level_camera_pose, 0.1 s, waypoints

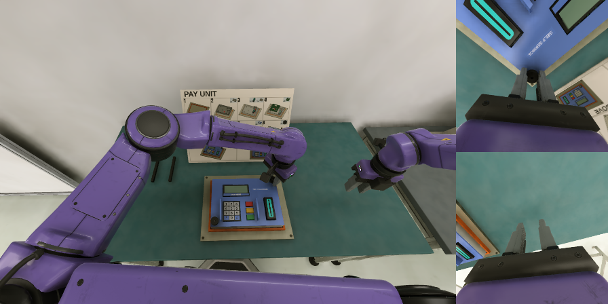R 415 517 237, 0 100 0, 99 0 -15, 30. L 167 566 292, 0 100 0, -58 0 81, 23. Base. Camera 633, 0 81 59, 100 0 0
R604629309500600500599500485030 L542641323500600500442500581023 B500500500

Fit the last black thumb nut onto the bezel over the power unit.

R604629309501600500599499485030 L542642323500600500507500600000
